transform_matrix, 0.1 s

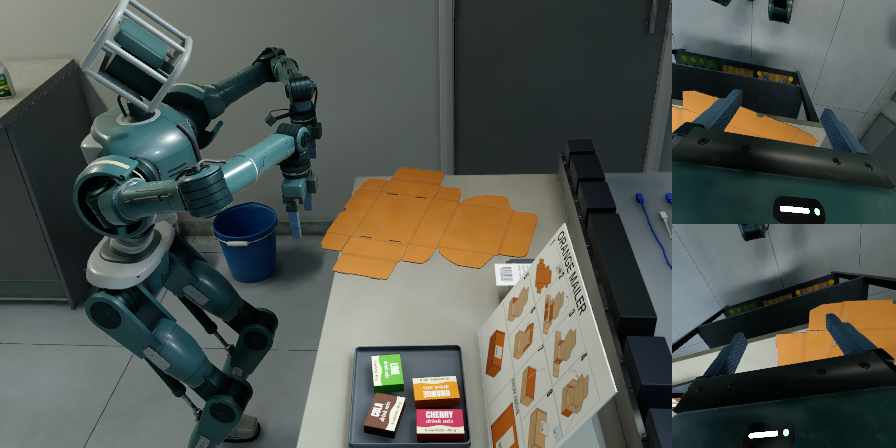R 412 -60 121, 0 0 -100, 0 100 0, 110. L 360 219 118, -1 -3 -100, -1 100 -3, 110. Base. Camera 840 -1440 1001, -21 82 -53, 98 19 -9
right matrix: -1.000 0.001 0.000 0.412 0.001 1.000 0.000 -0.060 0.000 0.000 -1.000 0.121; gripper: 0.110
left matrix: -1.000 -0.007 -0.007 0.360 -0.007 0.999 -0.032 0.219 0.007 -0.032 -0.999 0.118; gripper: 0.110
base: 0.000 0.000 0.000

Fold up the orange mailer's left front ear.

left matrix: -1.000 0.002 0.004 0.360 0.002 1.000 -0.007 0.219 -0.004 -0.007 -1.000 0.119
